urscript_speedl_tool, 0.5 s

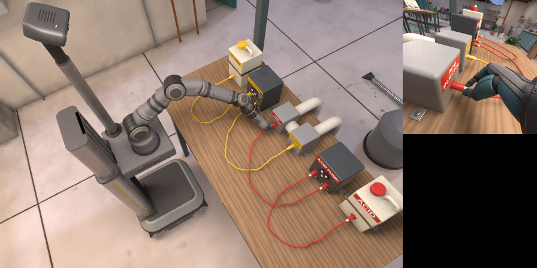R 221 1191 714, 52 83 19, 34 0 -94, 0, tips 11 33 104, 13 48 106, 6 38 53. Base. Camera 2106, -8 86 50, 100 10 0

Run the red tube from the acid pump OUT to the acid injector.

speedl(in_tool([0.000, 0.000, 0.000, 0.00, 0.00, 0.00]), a=5)
rq_move(255)
set_thumb([-0.001, -0.001, 0.002])
set_index([-0.002, 0.002, 0.003])
set_middle([0.000, 0.000, 0.000])
set_base([0.000, 0.000, 0.000])
